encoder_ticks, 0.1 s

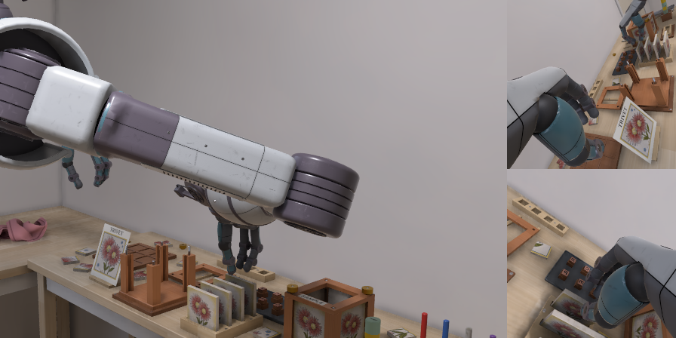R joints 75 43 -92 122 29 -75 81, 567 -47 141, 0 1 -100, 99 12 0, 18, tips 21 39 153, 33 77 155, 9 77 155. L joints 133 111 -129 121 104 -51 -40, 435 474 272, 13 -12 -98, -71 68 -17, 36, tips 22 -30 153, 34 -86 155, 9 -86 154. Torso joints 562. Base. Camera -369 -1225 652, 63 76 -18, 77 -64 2
2903,2535,996,3438,2378,1190,2970,18,21,39,153,33,77,155,9,77,155,3563,3313,579,3427,3234,1465,1598,36,22,-30,153,34,-86,155,9,-86,154,562,0,0,2048

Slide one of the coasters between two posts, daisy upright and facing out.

2890,2537,992,3426,2361,1202,2975,18,21,39,153,33,77,155,9,77,155,3563,3313,580,3427,3233,1465,1598,36,22,-30,153,34,-86,155,9,-86,154,561,0,0,2048
